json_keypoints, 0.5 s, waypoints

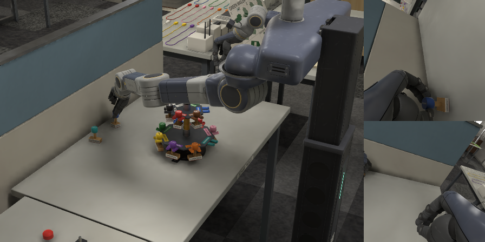R 403 -371 226, 9 24 -97, 94 -34 0, 0, tips 15 42 124, 24 50 125, 6 51 125, -10 41 61, -21 41 55. L 702 -99 58, 41 15 -90, -34 94 0, 18, tips 16 -31 124, 24 -65 126, 6 -63 125, -10 -40 63, -21 -39 57. Base. Camera -366 1414 1005, 41 -78 -47, -89 -46 1
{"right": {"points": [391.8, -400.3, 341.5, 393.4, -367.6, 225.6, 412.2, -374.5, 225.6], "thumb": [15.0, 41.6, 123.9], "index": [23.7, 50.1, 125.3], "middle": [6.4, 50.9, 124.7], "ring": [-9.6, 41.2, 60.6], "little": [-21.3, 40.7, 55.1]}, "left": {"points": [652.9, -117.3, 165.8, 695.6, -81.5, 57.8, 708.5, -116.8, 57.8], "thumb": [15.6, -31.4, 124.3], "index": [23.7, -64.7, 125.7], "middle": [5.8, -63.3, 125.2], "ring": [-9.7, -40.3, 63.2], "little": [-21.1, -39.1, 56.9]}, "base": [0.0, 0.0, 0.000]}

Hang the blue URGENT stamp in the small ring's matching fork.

{"right": {"points": [391.8, -400.1, 341.5, 393.2, -367.4, 225.7, 412.3, -374.4, 225.7], "thumb": [15.0, 45.3, 122.6], "index": [23.5, 47.8, 124.8], "middle": [6.4, 49.7, 124.3], "ring": [-9.7, 41.3, 60.5], "little": [-20.7, 40.0, 54.4]}, "left": {"points": [652.9, -116.7, 199.5, 698.2, -88.1, 91.5, 705.9, -109.0, 91.5], "thumb": [16.4, -41.1, 121.8], "index": [22.8, -58.2, 124.0], "middle": [5.7, -57.8, 123.4], "ring": [-9.6, -40.8, 58.1], "little": [-20.8, -40.0, 53.1]}, "base": [-0.2, -0.1, 0.000]}
